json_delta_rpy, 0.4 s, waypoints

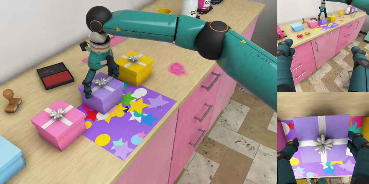R 503 -672 74, 8 -9 -99, -71 -70 1, 102, tips 0 -60 146, 12 59 148, -12 59 147. L 427 103 223, 9 -96 -26, -99 -7 -7, 126, tips 0 75 145, 12 -74 147, -12 -74 147. Camera 482 -20 584, -12 -75 -65, -99 16 0

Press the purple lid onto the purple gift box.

{"right": {"position": {"x": -0.2, "y": 0.0, "z": 6.7}, "rotation": {"roll": 0.2, "pitch": -0.2, "yaw": 0.0}, "grip": 0.69, "thumb": {"thumb_x": 0.0, "thumb_y": 27.2, "thumb_z": 0.1}, "index": {"index_x": 0.0, "index_y": -21.1, "index_z": 1.3}, "middle": {"middle_x": 0.0, "middle_y": -23.2, "middle_z": 1.2}}, "left": {"position": {"x": 0.3, "y": -0.8, "z": 0.0}}}
